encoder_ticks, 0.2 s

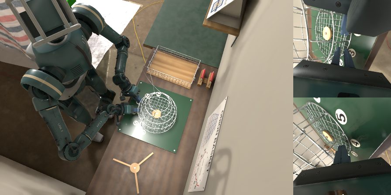R joints 49 40 -95 114 -2 -46 3, 429 -29 47, 63 48 -61, -69 -2 -72, 0. L joints 25 22 -66 115 -3 -83 -24, 420 31 52, 65 -11 -75, -76 3 -65, 13. Torso joints 466. Base. Camera 618 -481 1297, -12 40 -91, 94 35 3
2607,2503,972,3351,2028,1530,2084,0,2333,2303,1300,3355,2012,1107,1769,13,466,0,0,2048

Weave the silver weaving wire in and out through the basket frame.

2578,2508,984,3390,2010,1430,2111,0,2329,2320,1296,3396,2042,1123,1748,15,466,0,0,2048
